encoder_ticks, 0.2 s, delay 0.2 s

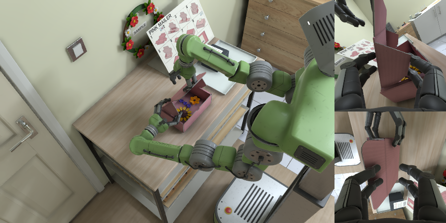R joints -28 11 86 24 55 -148 86, 543 22 248, 17 0 -99, 99 0 17, 41, tips 18 -29 147, 18 28 147, -18 28 147, -18 -26 146. L joints 18 7 51 20 128 -128 -4, 551 94 131, 7 -99 -8, -80 -1 -60, 65, tips 19 42 146, 18 -39 147, -18 -41 147, -18 40 147. Torso joints 708. Base. Camera -13 676 1265, 41 -40 -82, -77 -64 -8
1735,2175,3030,2324,2679,362,3021,41,18,-29,147,18,28,147,-18,28,147,-18,-26,146,2251,2133,2630,2271,3507,588,2001,65,19,42,146,18,-39,147,-18,-41,147,-18,40,147,708,0,0,2048

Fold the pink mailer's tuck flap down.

1715,2074,3059,2395,2679,355,3050,44,18,-29,147,18,30,147,-18,30,147,-18,-36,147,2251,2134,2640,2251,3509,586,1981,65,19,42,146,18,-40,147,-18,-42,147,-18,51,146,702,0,0,2048
